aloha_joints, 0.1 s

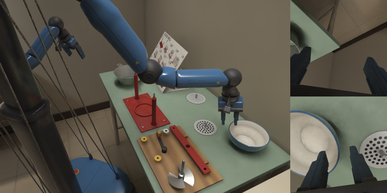R joints 71 27 65 -3 -82 -76, 251 -748 116, 1 -18 -98, -9 98 -18, 40. L joints -8 -13 137 -2 -101 4, 400 176 242, 38 -2 -92, 6 100 0, 94. Torso joints 801. Base. Camera -483 -642 721, 75 31 -58, 37 -93 -2
[-0.143, -0.235, 2.391, -0.030, -1.765, 0.068, 1.00, 1.241, 0.478, 1.133, -0.048, -1.431, -1.330, 0.42, 0.801, 0.000, 0.000, 0.000]

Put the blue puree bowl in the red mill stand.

[-0.143, -0.235, 2.391, -0.030, -1.764, 0.068, 1.00, 1.241, 0.464, 1.128, -0.049, -1.380, -1.337, 0.42, 0.801, 0.000, 0.000, 0.000]
